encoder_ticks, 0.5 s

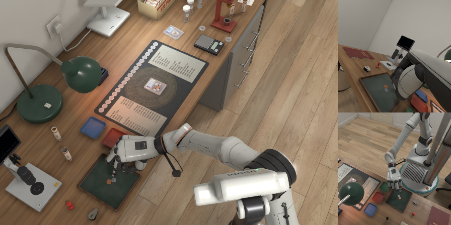R joints -69 21 115 79 67 -144, 48 627 85, -43 39 -82, -45 69 57, 0, tips 30 63 114, 25 67 176, 8 62 106, -14 57 94, -32 55 84. Torso joints 328. Camera -306 167 1317, 46 29 -84, 51 -86 -2
1267,2284,3351,2946,2812,413,0,30,63,114,25,67,176,8,62,106,-14,57,94,-32,55,84,328

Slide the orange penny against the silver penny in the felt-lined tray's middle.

1334,2176,3419,2850,2869,449,0,31,63,114,24,68,177,9,62,106,-14,58,94,-32,55,84,328
